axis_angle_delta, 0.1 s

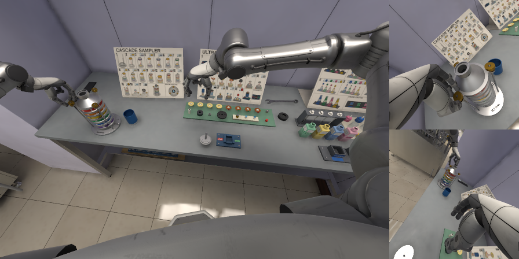R 601 -100 1072, 0 0 -100, 51 86 0, 57, tips 13 14 134, 25 88 136, 7 88 135, -11 44 71. L 722 488 1010, -1 0 -100, -90 44 1, 19, tips 16 -32 134, 27 -69 136, 5 -65 135, -11 -47 60. Base. Camera 129 -10 1483, 58 -9 -81, -16 -99 0

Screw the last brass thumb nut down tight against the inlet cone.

right position: 0.0 0.0 0.0; rotation: 0.36 -0.93 -0.09 0.1; gripper: 5.7; thumb: 0.0 0.0 0.0; index: 0.0 0.0 0.0; middle: 0.0 -0.1 0.0; ring: 0.0 0.0 0.0
left position: -0.1 -0.1 0.1; rotation: -0.01 -0.02 1.00 9.3; gripper: 3.0; thumb: -0.1 0.5 0.0; index: -0.1 -0.6 0.0; middle: 0.1 -0.8 0.0; ring: 0.0 0.1 0.4
base: 0.0 0.0 0.0
